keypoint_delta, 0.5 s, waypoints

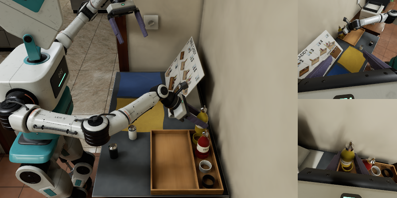R 233 764 810, 76 64 5, 6 0 -100, 49. L -75 498 1097, 38 76 -52, -77 -5 -63, 128. Base. Camera 885, 0 62 79, 100 1 0

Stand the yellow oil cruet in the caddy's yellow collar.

R497510493506500480497500499 L500500500 B500500500
